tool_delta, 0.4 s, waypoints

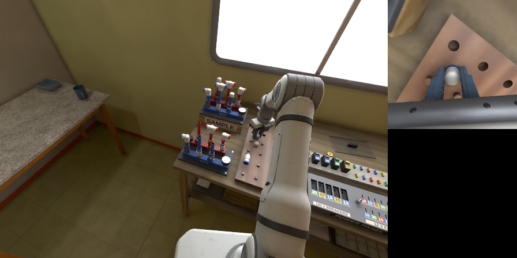R 347 725 651, -1 100 -1, 95 1 31, 24. Base. Camera 743, 0 72 70, 100 0 0

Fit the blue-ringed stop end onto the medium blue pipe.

R500499481499500501476 B500500500
